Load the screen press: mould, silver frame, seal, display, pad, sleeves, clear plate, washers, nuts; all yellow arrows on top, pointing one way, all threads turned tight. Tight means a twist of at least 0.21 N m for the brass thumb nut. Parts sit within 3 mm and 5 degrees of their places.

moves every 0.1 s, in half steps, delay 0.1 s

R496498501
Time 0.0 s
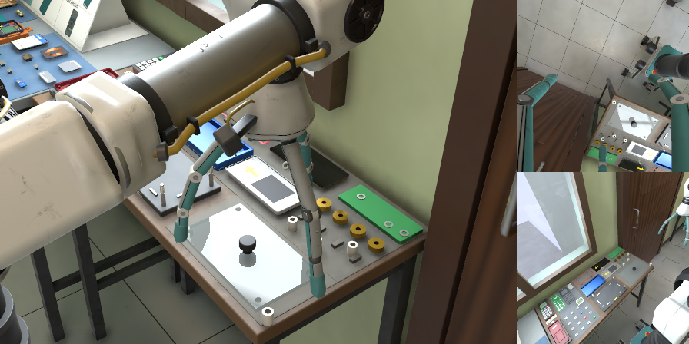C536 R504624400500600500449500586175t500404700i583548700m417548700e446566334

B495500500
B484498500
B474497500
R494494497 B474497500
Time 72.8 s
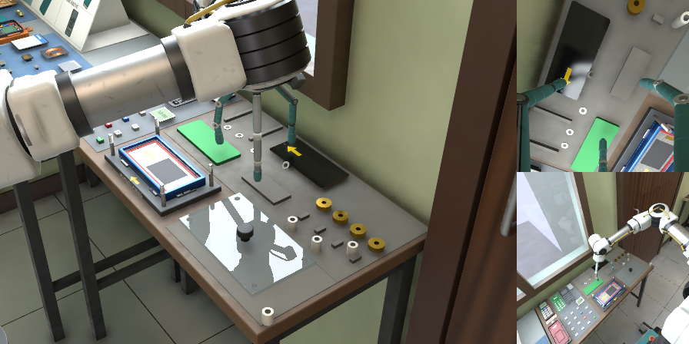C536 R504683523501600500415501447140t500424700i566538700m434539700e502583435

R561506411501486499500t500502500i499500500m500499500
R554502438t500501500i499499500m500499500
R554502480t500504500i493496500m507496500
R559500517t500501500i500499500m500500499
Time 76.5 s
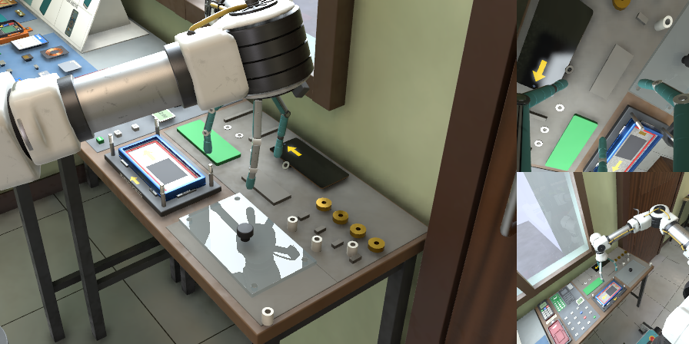C536 R496684519487599491421484441140t500424700i566538700m434538700e501586438

R497512500
R499510501
R503506508
R509500517
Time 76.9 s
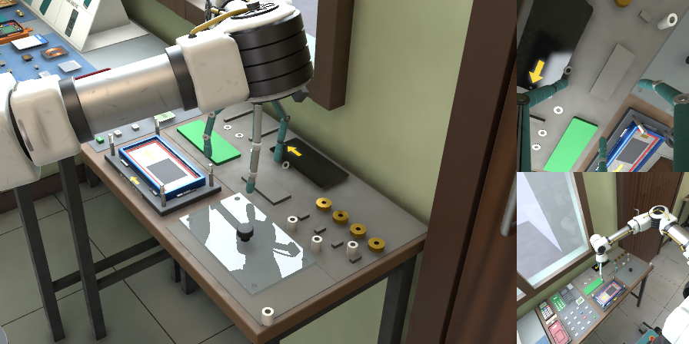C536 R496686519487599491421484441140t500424700i566538700m434538700e501587438

R510498521
R510498521
R506496514
R501494507e496494510
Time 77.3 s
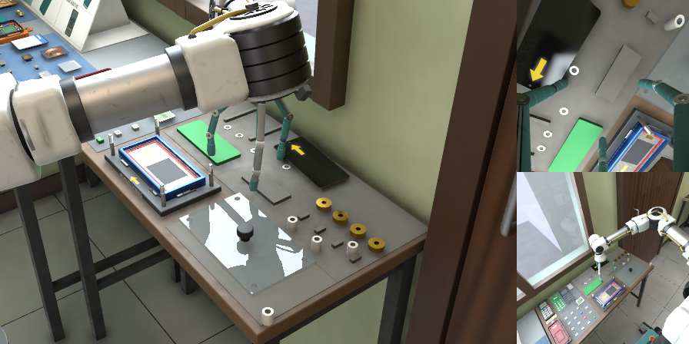C536 R498686522487599490421484441140t500424700i566538700m434538700e501588441

R500490500e497490503
R499486493500502497500e500490492
R501484479503506494500e506486472
R510484462506512489500t500501500i498499500m502500500
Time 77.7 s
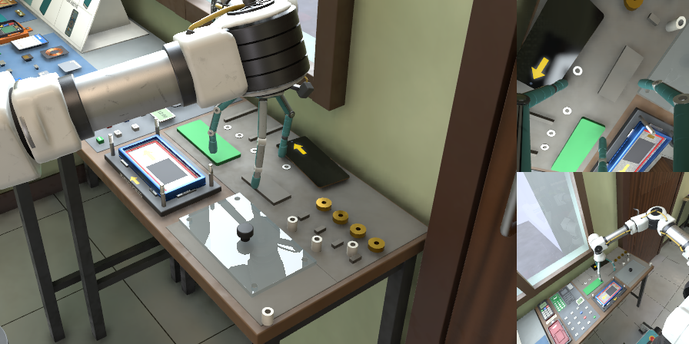C536 R498685522488599491420484442140t500424700i566538700m434538700e501586440

R532490453508518483500i497498500m503499500
R562498457511524480500t500506500i491495501m509495501
R589502481513524482500t500502500i498499500m502499500
R605504505511520483500t500504500i495497500m504497500e506512486
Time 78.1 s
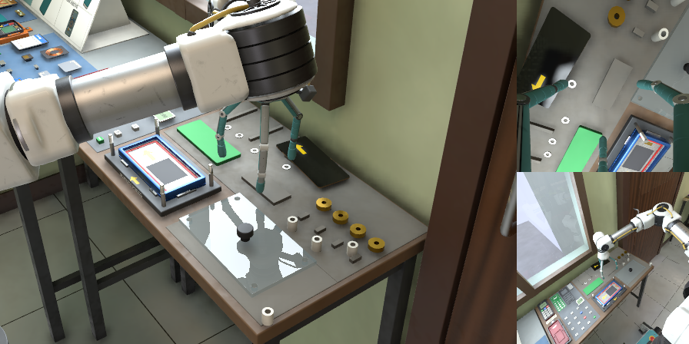C536 R505684516496600496414494450129t500428700i561535700m439535700e503584430

R598502527t500499499i503502499m497502499e500516517
R579500537504506493500e497518534
R550500530t500498500e497516534
R527498518
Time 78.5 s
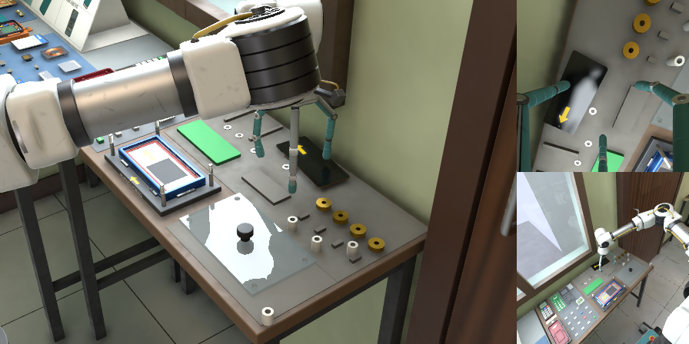C536 R521685520501600501410501456132t500427699i562536699m438536700e502586433

hold
hold
hold
hold
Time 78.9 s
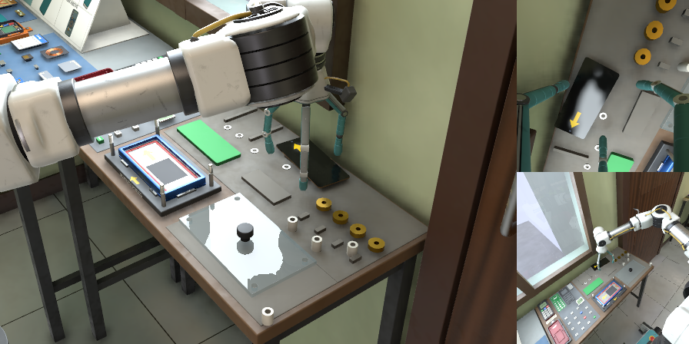C536 R523685521502600501410502456133t500427700i563536699m437537699e502586434

hold
R499504501500498500500
R500510503500496500500
R501518501500492500500
R503518503499492499500
R501516501
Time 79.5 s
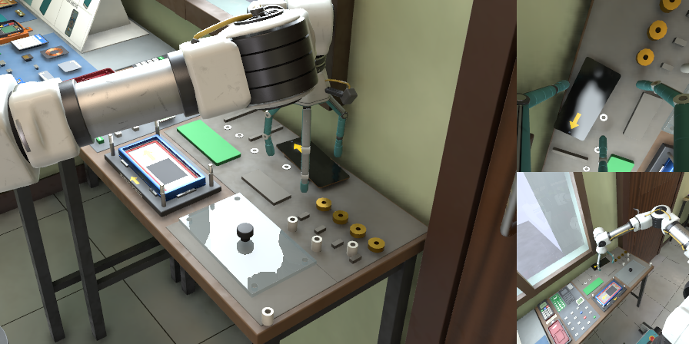C536 R524687521501600501411502454133t500427700i563536699m437537699e503588434

R501514501
hold
hold
hold
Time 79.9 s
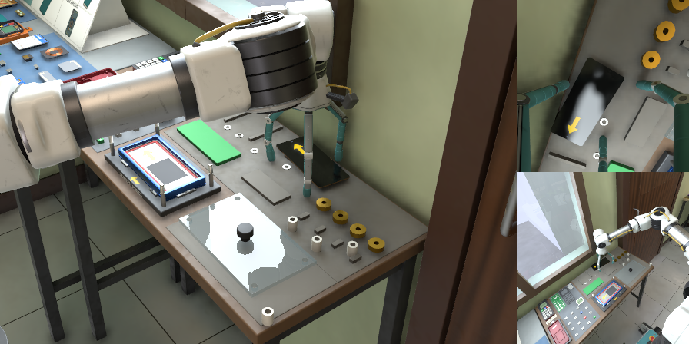C536 R524689521502600500412502452133t500427700i563536699m437537699e503589435

Rt500502500i497498500m502498500
Rt500508500i492496500m507495500
Rt500511500i489494500m510494500
Rt500511500i489494500m511494500
R497498500500500500500t500512500i489494500m511494500
